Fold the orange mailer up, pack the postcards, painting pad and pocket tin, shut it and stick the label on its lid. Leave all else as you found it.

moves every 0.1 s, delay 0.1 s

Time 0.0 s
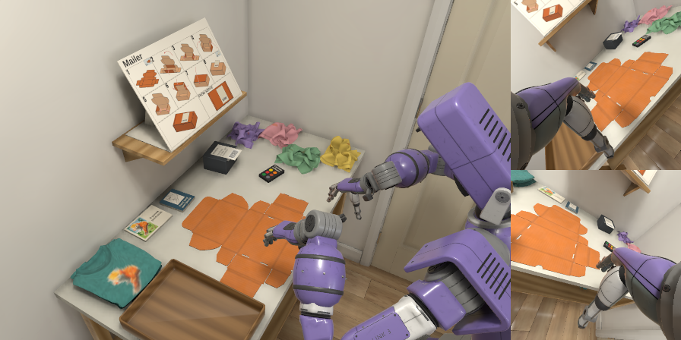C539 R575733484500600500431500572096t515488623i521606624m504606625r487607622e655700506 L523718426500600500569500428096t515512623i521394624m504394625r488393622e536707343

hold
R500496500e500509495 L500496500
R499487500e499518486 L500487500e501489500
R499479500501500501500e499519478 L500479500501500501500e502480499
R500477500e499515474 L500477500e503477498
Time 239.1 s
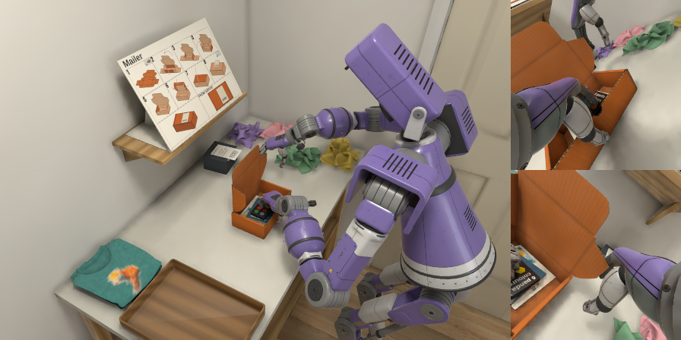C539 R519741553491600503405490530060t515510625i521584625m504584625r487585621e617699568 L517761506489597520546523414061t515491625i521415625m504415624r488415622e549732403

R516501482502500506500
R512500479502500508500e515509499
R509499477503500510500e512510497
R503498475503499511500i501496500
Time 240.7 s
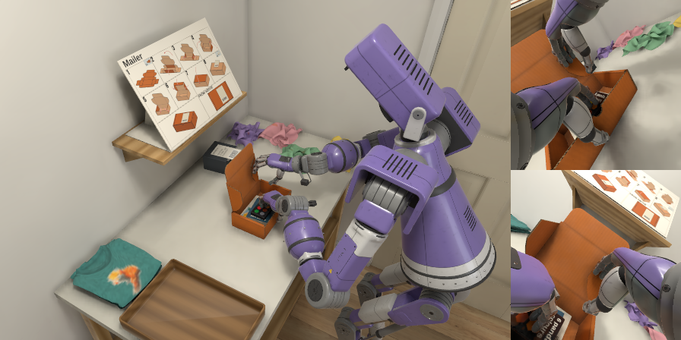C539 R510739531450585519421447530060t515509625i522584626m504584625r487585621e617718554 L517761506489597520546523414060t515491625i522416625m504415625r488415622e549732403

R533495492498487492500m500501500e523480524
R530492491498488492500
R525487491498490492500
R511473490498497494500i500499500 Lm500501501
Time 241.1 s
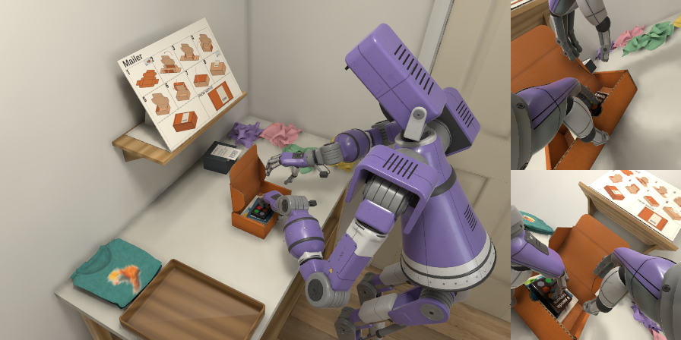C539 R524737527457590508412456516061t515509625i521586626m504585625r487585621e626712563 L518761506488597520546523414060t515491625i522416625m504415626r488415622e549732403

R496460490499504496500
R488452490499507497500e460486498
R486452491499508497500m500499500e456483496
R481457494499509497500e453482491
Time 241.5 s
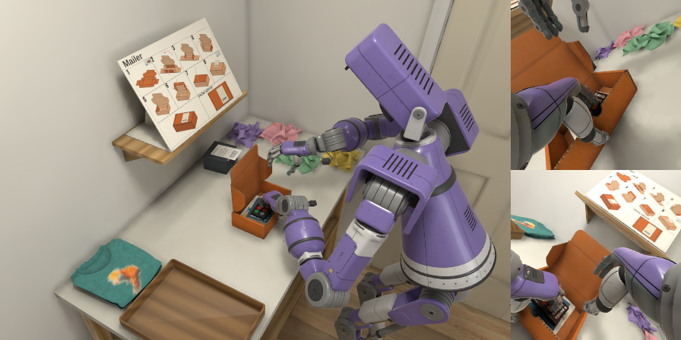C539 R523720523462592509410461521061t515509625i521585626m504585625r487585621e618706565 L517761506489597520546523414060t515491625i522416625m504415626r488415622e549732403

R473462497499510495500e450480487
R463472502497511492500
R455480507496511490500 Lm500502501
R450484510496512489500
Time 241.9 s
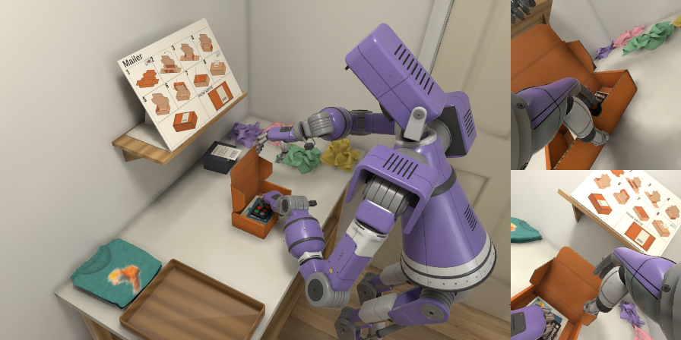C539 R511706522472595510412470536060t515509625i521585626m504584625r487585621e598698559 L518761506488597520546523414060t515491625i522416625m504415626r488415622e549732403

R452486511496511490500
R469491507497508494500
R488498503499503498500
R498500502 Lm500502501
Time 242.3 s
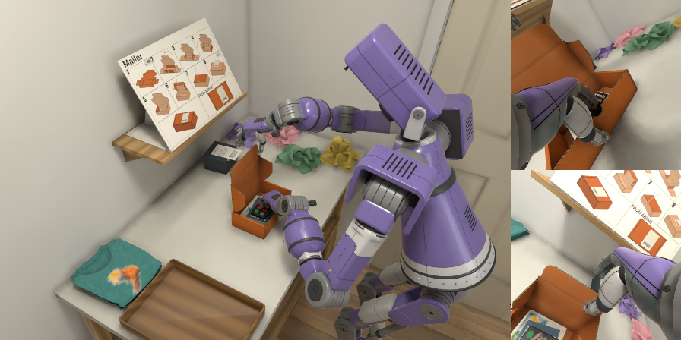C539 R496701525486599508414484549060t515509625i521585626m504584625r487585621e581688549 L517761506489597520546523414060t515491625i522416625m504415625r488415622e549732403

hold
R499502501t500502500i500498500m500497500r500497500
R499508501500500500500t500504500i500495500m500495500r500495500
R499515501500500499500t500504500m500495500r500495500
